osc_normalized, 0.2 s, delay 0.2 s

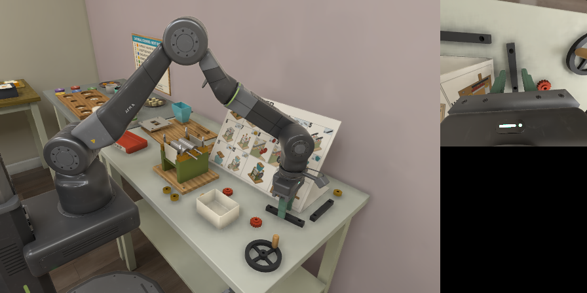R 484 -432 889, 0 0 -100, -98 -20 0, 34. Base. Camera -84 -776 1431, 59 66 -47, 76 -66 2

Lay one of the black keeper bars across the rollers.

[0.000, -0.002, -0.001, 0.000, 0.000, 0.000, 1.00, 0.000, 0.000, 0.000]
